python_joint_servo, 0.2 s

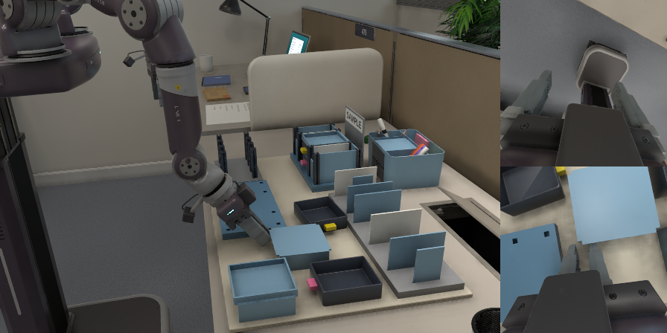R joints 38 76 24 78 -35 -34 2, 469 -414 34, 59 -5 -81, -8 -100 0, 19. L joints 19 29 40 117 -1 -6 -9, 290 268 176, 0 0 -100, 17 -99 0, 94. Torso joints 836. Base. Camera 313 -1225 534, 16 91 -39, 98 -19 -5
right.servo_j([0.659, 1.333, 0.416, 1.353, -0.609, -0.600, 0.039])
right.gripper.move(0.019)
left.servo_j([0.336, 0.504, 0.704, 2.041, -0.011, -0.103, -0.153])
left.gripper.move(0.094)
torso.move(0.836)
base.move(0.000, 0.000, 0.000)

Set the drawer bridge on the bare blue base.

right.servo_j([0.650, 1.357, 0.405, 1.326, -0.610, -0.587, 0.050])
left.servo_j([0.336, 0.504, 0.705, 2.041, -0.010, -0.104, -0.154])
